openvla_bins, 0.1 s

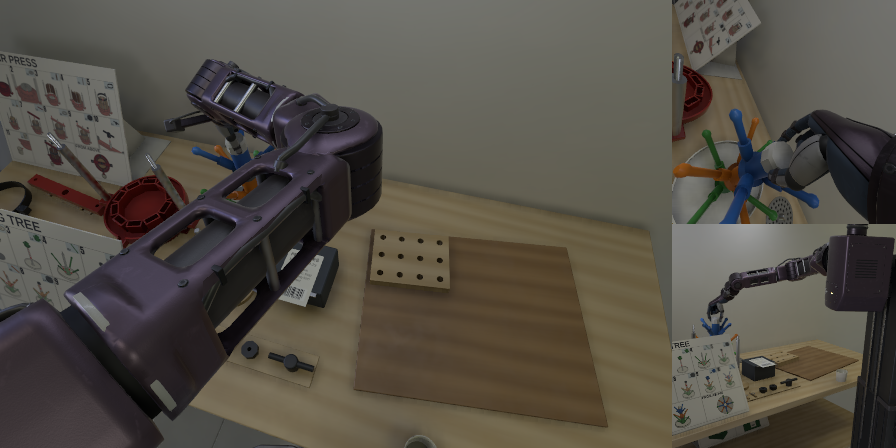R -192 -158 703, 5 56 83, -27 -79 55, 18, tips 10 18 104, 18 60 106, 5 37 55, -8 34 50, -18 33 45. Base. Camera 747, -5 -56 -83

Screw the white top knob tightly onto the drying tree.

128 128 128 128 128 128 9 128 128 128 128 128 128 128 128 127 128 128 127 128 128 128 128 128 128
